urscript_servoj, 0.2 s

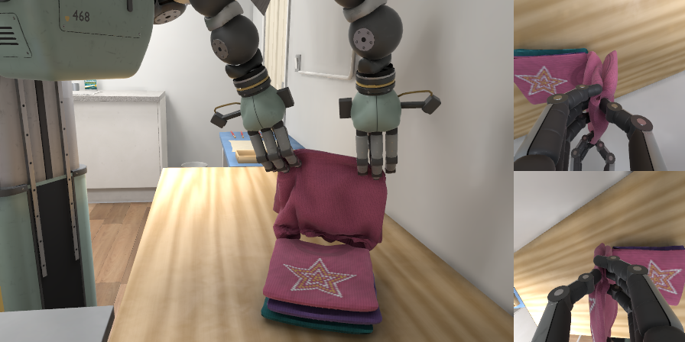R joints 99 -3 -114 63 -52 23 -119, 622 125 223, 5 33 -94, 23 -92 -31, 1, tips 0 -5 143, 23 1 144, 0 14 148, -23 6 144. L joints 117 -3 -126 114 -73 4 120, 464 88 222, 27 37 -89, -23 92 31, 4, tips 0 7 143, 23 -5 144, 0 -15 147, -23 -8 145. Torso joints 827. Base. Camera 711 -585 398, -40 88 -27, 91 42 3
servoj([1.7302, -0.0481, -1.9841, 1.0938, -0.9038, 0.3949, -2.0722]) # right
rq_move(252) # right
set_thumb([0.000, -0.005, 0.143]) # right
set_index([0.023, 0.001, 0.144]) # right
set_middle([0.000, 0.014, 0.148]) # right
set_ring([-0.023, 0.006, 0.144]) # right
servoj([2.0459, -0.0593, -2.1923, 1.9877, -1.2657, 0.0719, 2.0964]) # left
rq_move(247) # left
set_thumb([0.000, 0.007, 0.143]) # left
set_index([0.023, -0.005, 0.144]) # left
set_middle([0.000, -0.015, 0.147]) # left
set_ring([-0.023, -0.008, 0.145]) # left
set_torso([0.827])
set_base([0.000, 0.000, 0.0000])

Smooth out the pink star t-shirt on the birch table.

servoj([1.7274, -0.0915, -1.9890, 1.0577, -0.9026, 0.4143, -2.0827]) # right
rq_move(254) # right
set_thumb([0.000, 0.005, 0.137]) # right
set_middle([0.000, 0.002, 0.143]) # right
set_ring([-0.023, 0.004, 0.144]) # right
servoj([2.0467, -0.0329, -2.1966, 2.0142, -1.2703, 0.0682, 2.1182]) # left
rq_move(255) # left
set_thumb([0.000, -0.004, 0.137]) # left
set_index([0.023, -0.004, 0.144]) # left
set_middle([0.000, -0.005, 0.144]) # left
set_ring([-0.023, -0.004, 0.144]) # left
set_base([0.001, 0.002, -0.0268])
